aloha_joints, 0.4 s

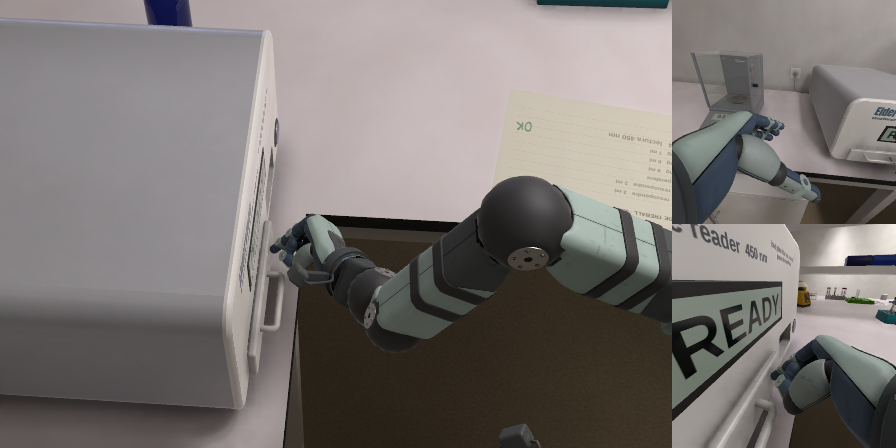R joints 128 -2 3 104 51 17 109, 591 -368 69, 75 -15 -64, -9 -99 13, 0, tips 17 37 68, 15 38 104, 5 36 63, -9 34 56. L joints 143 27 76 137 65 22 68, 442 4 235, 36 -71 -61, -90 -43 -2, 81, tips 13 10 103, 18 -89 104, 3 -89 105, -11 -90 102. Torso joints 701. Camera 464 432 1284, 4 -57 -82, -100 -7 0
[2.498, 0.472, 1.334, 2.390, 1.135, 0.383, 1.186, 1.00, 0.013, 0.010, 0.103, 0.018, -0.089, 0.104, 0.003, -0.089, 0.105, -0.011, -0.090, 0.102, 2.237, -0.034, 0.045, 1.817, 0.898, 0.299, 1.899, 0.00, 0.017, 0.037, 0.068, 0.015, 0.038, 0.104, 0.005, 0.036, 0.063, -0.009, 0.034, 0.056, 0.701]

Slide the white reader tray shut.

[2.496, 0.472, 1.333, 2.388, 1.135, 0.383, 1.184, 1.00, 0.013, 0.010, 0.103, 0.018, -0.089, 0.104, 0.003, -0.089, 0.105, -0.011, -0.090, 0.102, 2.252, -0.020, 0.036, 1.847, 0.892, 0.325, 1.905, 0.00, 0.017, 0.037, 0.068, 0.014, 0.041, 0.105, 0.005, 0.036, 0.063, -0.009, 0.034, 0.055, 0.701]
